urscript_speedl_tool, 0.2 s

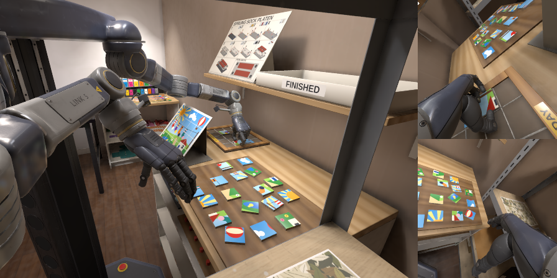R -91 283 401, 0 100 0, 97 0 -26, 96, tips 15 -12 123, 21 106 124, 4 106 125, -13 107 122, -28 104 102. L 154 445 1007, 0 100 0, -39 0 92, 28, tips 16 -17 107, 16 -77 108, 6 -44 65, -10 -43 57, -22 -41 52. Base. Camera 458, 0 39 92, 100 -1 0

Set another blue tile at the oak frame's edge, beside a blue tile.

speedl(in_tool([0.000, 0.000, 0.000, 0.00, 0.00, 0.00]), a=5) # right
rq_move(0) # right
set_thumb([0.000, 0.000, 0.000]) # right
set_index([0.000, 0.000, 0.000]) # right
set_middle([0.000, 0.000, 0.000]) # right
set_ring([0.000, 0.000, 0.000]) # right
set_little([0.000, 0.000, 0.000]) # right
speedl(in_tool([0.000, 0.000, 0.000, 0.00, 0.00, 0.00]), a=5) # left
rq_move(220) # left
set_thumb([0.000, 0.000, 0.000]) # left
set_index([0.000, 0.000, 0.000]) # left
set_middle([0.000, 0.000, 0.000]) # left
set_ring([0.000, 0.000, 0.000]) # left
set_little([0.000, 0.000, 0.000]) # left
set_base([0.000, 0.000, 0.00])
